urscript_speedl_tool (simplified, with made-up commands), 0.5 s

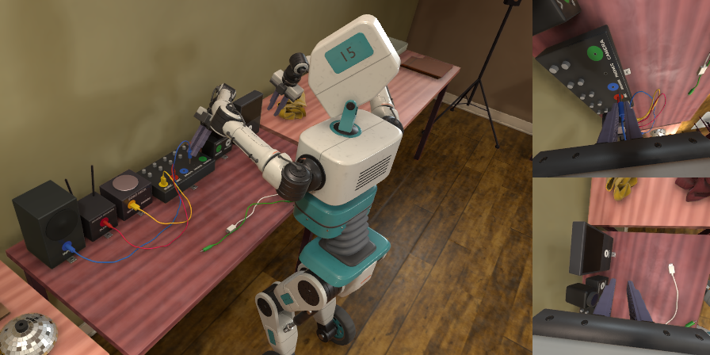R 134 928 1640, -25 94 26, 76 35 -55, 26. L -173 1030 1436, -43 79 -43, 71 0 -71, 13. Base. Camera 1180, 7 61 79, 99 -11 0

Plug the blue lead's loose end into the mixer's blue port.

right: speedl(in_tool([0.000, 0.000, 0.000, 0.00, 0.00, 0.00]), a=5)
right: rq_move(203)
left: speedl(in_tool([0.010, -0.034, 0.052, -0.01, -0.01, 0.01]), a=5)
left: rq_move(255)
set_base([0.000, 0.000, 0.000])
